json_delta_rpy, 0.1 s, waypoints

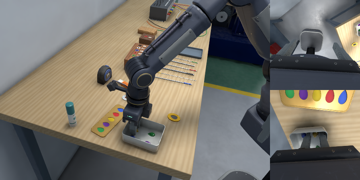R 487 -411 16, 0 0 -100, -84 -54 0, 24. L 445 -37 269, 0 0 -100, 0 -100 0, 110. Camera 787 -46 555, -49 -61 -63, -81 59 5

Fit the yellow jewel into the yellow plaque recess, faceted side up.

{"right": {"position": {"x": -0.5, "y": -0.4, "z": -1.1}, "rotation": {"roll": -0.3, "pitch": 0.4, "yaw": 0.0}, "grip": 0.17}, "left": {"position": {"x": -0.3, "y": -0.2, "z": 0.0}, "rotation": {"roll": 0.0, "pitch": -0.1, "yaw": 0.0}}}
